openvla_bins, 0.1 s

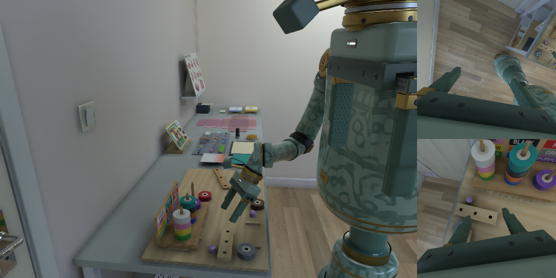R 65 229 918, -49 86 13, -29 -30 91, 68. L 155 15 293, 3 95 31, 1 -32 95, 110. Base. Camera 611, -3 -95 -31

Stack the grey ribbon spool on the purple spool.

136 135 114 128 117 124 157 128 128 128 128 128 128 255 128 128 128
